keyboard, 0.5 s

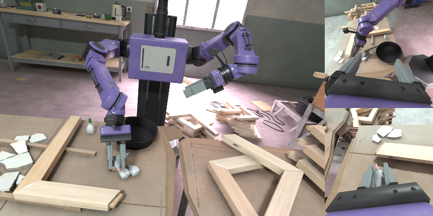R -94 461 465, 17 77 -62, -96 0 -27, 28. L 124 259 650, -82 57 3, 20 24 95, 94. Camera 545, 5 46 89, 99 -11 0

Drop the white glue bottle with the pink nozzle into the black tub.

R> d3 r4 w24 i1 q1 x4
